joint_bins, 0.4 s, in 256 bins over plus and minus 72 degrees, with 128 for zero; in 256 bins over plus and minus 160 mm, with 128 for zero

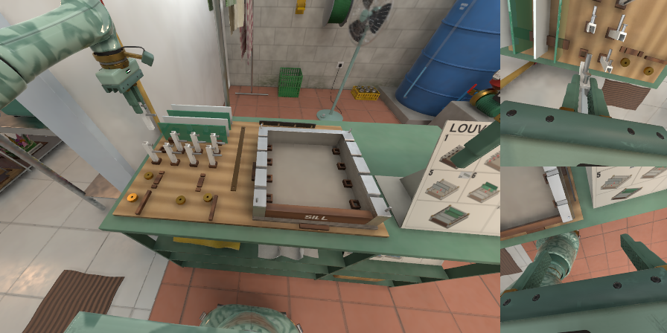R joints 158 73 -118 117 164 -133 93, 401 -364 1058, -1 -1 -100, -1 -100 1, 110. L joints 113 41 -93 52 134 -119 -37, 643 398 964, 0 0 -100, -100 -2 0, 14. Torso joints 217. Base. Head 5 50. Camera 197 7 1246, 64 6 -77, 9 -100 0

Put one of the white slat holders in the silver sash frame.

128 128 128 128 128 128 128 255 129 128 128 128 129 127 128 0 128 128 128 128 128 128
